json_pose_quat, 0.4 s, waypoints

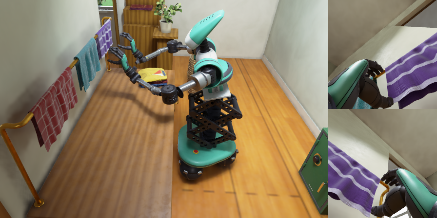R 716 -142 1109, 95 -1 30, -30 1 95, 73, tips 15 3 125, 21 91 125, 4 91 126, -13 91 122, -28 93 108. L 720 143 1116, 96 -2 28, 28 1 -96, 73, tips 15 -3 124, 21 -91 125, 4 -91 125, -13 -91 121, -27 -93 108. Base. Camera 303 1559 1737, 4 -81 -59, -100 -6 2
{"right": {"position": [0.716, -0.142, 1.109], "rotation": [0.576, 0.418, 0.417, 0.566], "gripper": 0.073, "thumb": [0.015, 0.003, 0.125], "index": [0.021, 0.091, 0.125], "middle": [0.004, 0.091, 0.126], "ring": [-0.013, 0.091, 0.122], "little": [-0.028, 0.093, 0.108]}, "left": {"position": [0.720, 0.143, 1.116], "rotation": [0.564, -0.417, 0.431, -0.568], "gripper": 0.073, "thumb": [0.015, -0.003, 0.124], "index": [0.021, -0.091, 0.125], "middle": [0.004, -0.091, 0.125], "ring": [-0.013, -0.091, 0.121], "little": [-0.027, -0.093, 0.108]}, "base": [0.000, 0.000, 0.000]}

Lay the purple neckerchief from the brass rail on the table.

{"right": {"position": [0.765, -0.139, 1.104], "rotation": [0.576, 0.419, 0.417, 0.565], "thumb": [0.015, 0.004, 0.125], "middle": [0.004, 0.090, 0.125]}, "left": {"position": [0.763, 0.148, 1.117], "rotation": [0.564, -0.417, 0.431, -0.567], "middle": [0.004, -0.090, 0.125], "little": [-0.027, -0.092, 0.108]}}
